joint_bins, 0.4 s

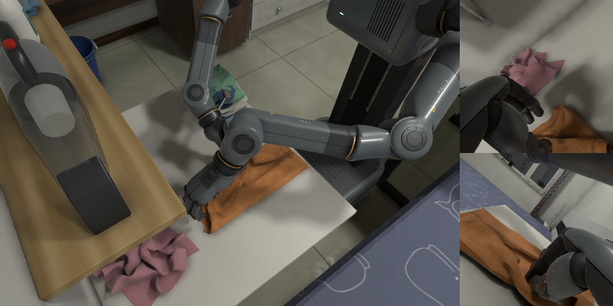R joints 68 38 -93 66 -16 43 77, 574 53 759, -2 38 -93, -4 93 38, 0, tips 16 46 122, 24 52 125, 6 50 125, -13 48 121. L joints 50 27 -44 76 28 -71 47, 720 100 791, -3 -1 -100, -100 0 3, 33, tips 17 -22 123, 26 -72 125, 6 -71 124, -15 -71 121. Torso joints 545. Base. Camera 876 425 1496, -33 -47 -82, -81 58 0

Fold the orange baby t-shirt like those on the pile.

128 128 128 128 128 128 128 0 128 128 128 128 128 128 128 128 128 128 128 128 130 120 125 108 131 136 123 90 128 128 128 128 128 128 128 128 128 128 128 128 128 128 128 128
